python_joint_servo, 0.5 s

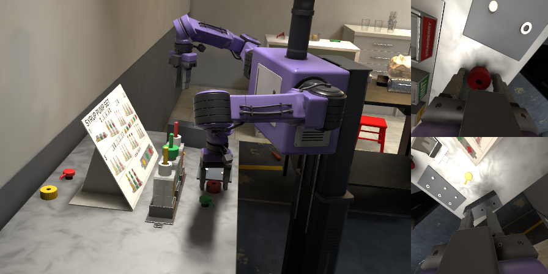R joints 90 106 110 135 -28 -130 40, 310 -389 262, 0 0 -100, 63 -78 0, 32. L joints 91 4 63 118 -80 -78 44, 255 -44 16, 0 0 -100, -100 7 0, 66. Torso joints 758. Base. Camera 666 1301 705, -25 -90 -35, -97 24 8
right.servo_j([1.570, 1.843, 1.915, 2.360, -0.495, -2.276, 0.692])
right.gripper.move(0.032)
left.servo_j([1.588, 0.077, 1.106, 2.058, -1.397, -1.368, 0.764])
left.gripper.move(0.066)
torso.move(0.758)
base.move(0.000, 0.000, 0.000)

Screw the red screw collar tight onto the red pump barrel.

left.servo_j([1.610, 0.088, 1.122, 2.076, -1.376, -1.367, 0.795])
left.gripper.move(0.037)
